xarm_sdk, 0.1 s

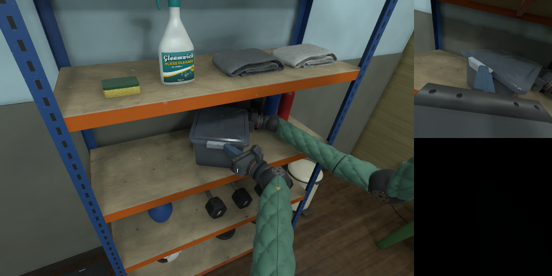R 768 -715 94, 97 22 5, 5 1 -100, 0. L 699 -400 155, 86 -50 0, -50 -86 0, 0. Camera 561 212 638, 27 -77 -58, -93 -35 3
right.set_servo_cartesian([768.1, -715.5, 94.3, -87.1, 0.0, -77.1])
right.set_gripper_position(0)
left.set_servo_cartesian([699.2, -400.3, 155.3, -122.2, -89.8, -88.1])
left.set_gripper_position(0)

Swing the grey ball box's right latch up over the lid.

right.set_servo_cartesian([769.1, -722.2, 97.5, -87.0, -0.1, -79.6])
right.set_gripper_position(1)
left.set_servo_cartesian([699.1, -400.2, 155.0, -119.8, -89.8, -90.4])
left.set_gripper_position(10)
